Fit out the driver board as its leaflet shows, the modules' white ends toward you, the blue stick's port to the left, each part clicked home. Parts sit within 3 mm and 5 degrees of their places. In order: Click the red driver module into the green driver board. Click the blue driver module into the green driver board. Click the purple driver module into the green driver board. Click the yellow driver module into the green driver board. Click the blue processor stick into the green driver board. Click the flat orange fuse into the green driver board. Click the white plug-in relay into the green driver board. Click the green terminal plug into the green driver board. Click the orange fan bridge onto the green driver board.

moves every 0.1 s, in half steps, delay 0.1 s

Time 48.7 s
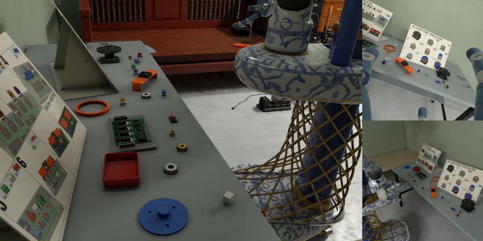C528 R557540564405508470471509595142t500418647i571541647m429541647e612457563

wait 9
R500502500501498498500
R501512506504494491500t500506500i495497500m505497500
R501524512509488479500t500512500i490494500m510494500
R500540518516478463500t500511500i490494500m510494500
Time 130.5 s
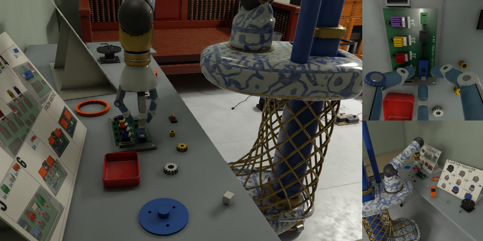C528 R477590424500600500597500476030t500477646i520512646m480512646e492485492

R505496505497504503500t500503499i497498499m503498499
R511492512493512506500t500501500i499499500m501499500
R517486519487520507500t500502499i497498499m503498499
R520484522483524508500t500499501i500500501m500500501
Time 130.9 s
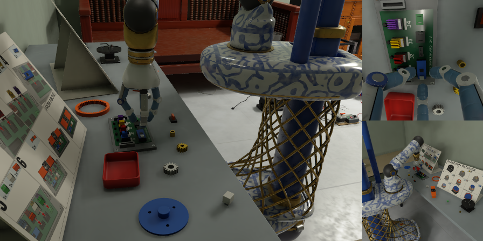C528 R479589425497600497595502470026t500479646i518511646m482510646e493483493

R524484523484526510500i501500501e527448527
R524486523483528508500e534450521
R524488523485530506500e536452514
R524490521486530503500
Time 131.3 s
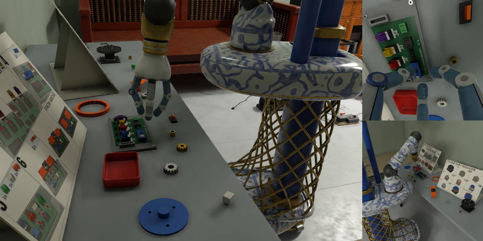C528 R483586430489598486588503452026t500478647i518510647m482510647e499472499

R523492517486532501500
R522496515487532499500
R522498515487532497500
R520498514489532496500
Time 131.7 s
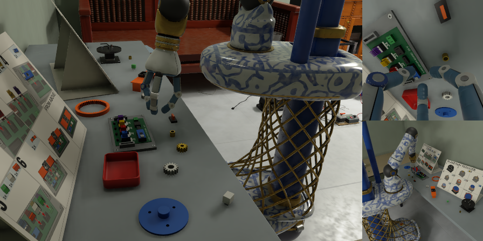C528 R488585433484597479574498433026t500478647i518510647m482510647e507463499

R519498512488532495500
R519500512488532495500
R520502514489532496500
R520500514489532496500
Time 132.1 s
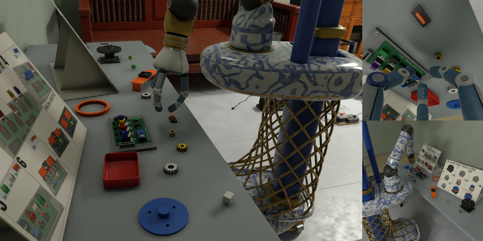C528 R492585436482595475556489418026t500478647i518510647m482510647e515458496

R519498512491528496500
R517502512491526496500e576484447
R517502510491526496500e594488430
R518496508491530496500e587492442
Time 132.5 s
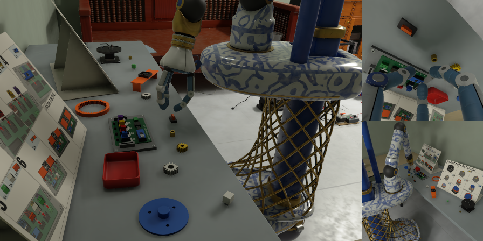C528 R496585438480594471538480410026t500478647i518510647m482510647e527454488

R513496513493534496500
R511498514495534495500
R511500512494532493500
R511500512496532491500
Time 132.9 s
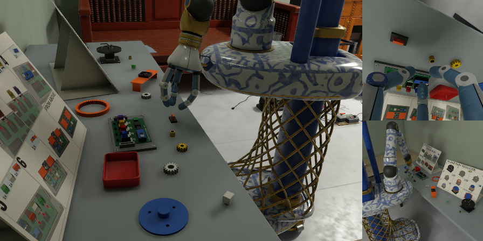C528 R499585441477593471515474405026t500478647i518510647m482510647e540453480

R509500512497532488500
R507500513497532488500
R507500513497532488500
R509500512499532488500
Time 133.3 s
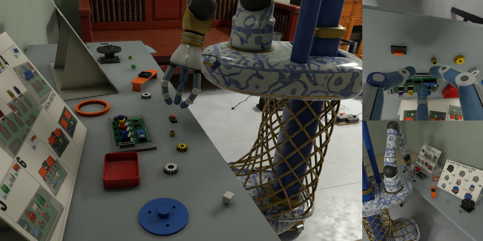C528 R501585443478594474491471405026t500478647i518510647m482510647e539452483

R509500510499532488500
R507500511497532488500
R507500511497532488500
R505500511497532488500
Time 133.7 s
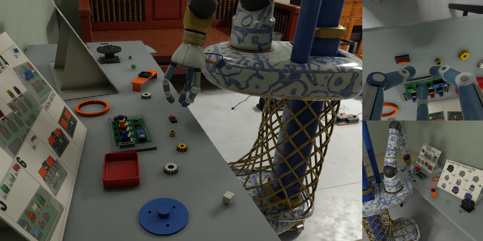C528 R502585446480595477466472410026t500478647i518510647m482510647e535451487

R500500508499532488500
R497500507500532490500
R496500507500532490500
R495500505500532490500
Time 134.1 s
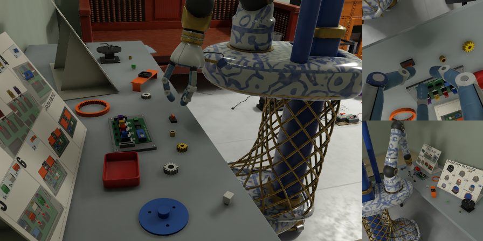C528 R502585447483597481444474421026t500478647i518510647m482510647e532451490

R493500504502534491500
R490500502502534491500
R490500502502534491500
R488500503500532492500e481506509
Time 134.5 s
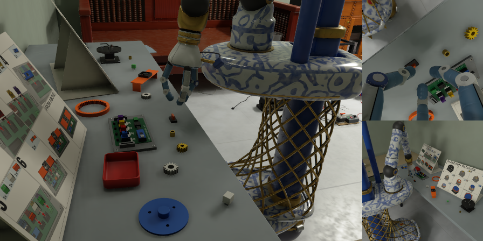C528 R501585448486598485425480437026t500478647i518510647m482510647e529452491

R490500502500532492500
R488500503502534491500
R488500503502534491500
R491500504502532491500
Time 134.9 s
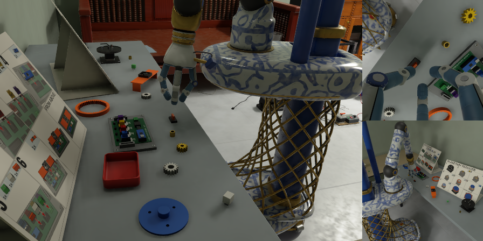C528 R499585449489599490411486458026t500478647i518510647m482510647e526453492

R491502506502532491500
R491506506503534493500
R494510508504534493500
R496514511504532493500
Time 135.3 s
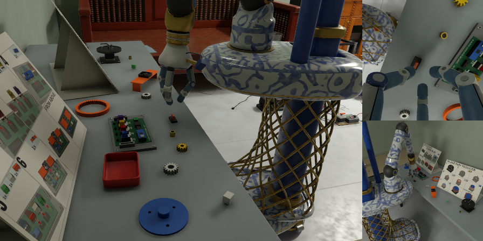C528 R497586450493600493402492480026t500478647i518510647m482510647e524454492

R497518515504532493500
R498522517506532492500
R500522516506528492500
R501516512505520495500
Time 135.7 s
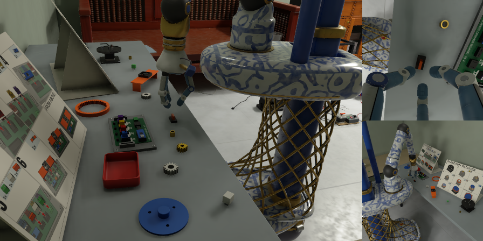C528 R496590453498600498400498503026t500478647i518510647m482510647e521457489

R501508506503512497500
R500502502
hold
hold
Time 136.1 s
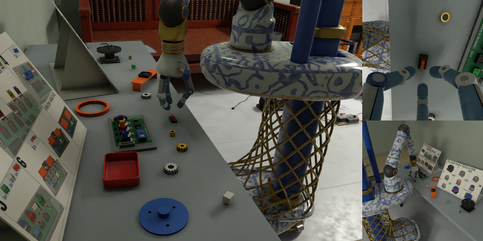C528 R497592455500600500401500511026t500478647i518510647m482510647e520459488

R500506500498508500500
R502514500498514500500
R502522500500518500500
R504528499500518500500
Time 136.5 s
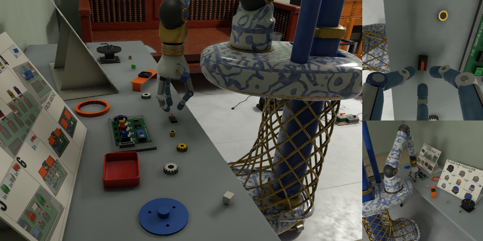C528 R497594455500600500402500517026t500478647i518510647m482510647e519459487

R502528500500512500500
R500526502
R500516500
hold
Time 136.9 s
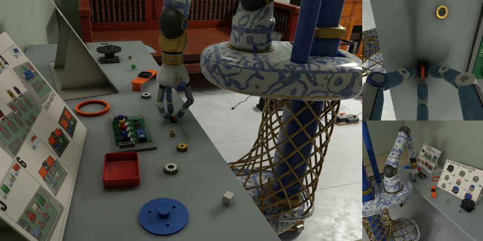C528 R497599455500600500403500524026t500478647i518510647m482510647e517463483

hold
hold
Rt500504500i497499500m503498500
Rt500506500i495497500m505497500
Rt500506500m505497500
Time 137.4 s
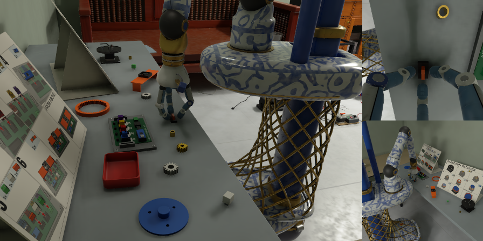C528 R497600455500600500403500524025t500479647i518510647m482510647e517463483

Rt500506500i495497500m505497500
Rt500506500i495497500m505497500
Rt500506500i495497500m505497500
Rt500506499i495497499m506497499
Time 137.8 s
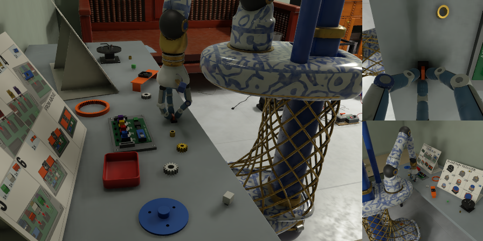C528 R497600455500600500403500524011t500487647i512507647m488507647e517463483

Rt500506499i495497499m506497499
Rt500502499i497498499m502499499
Rt500505497i493496496m506496496
Rt500508495i489493493m510494493
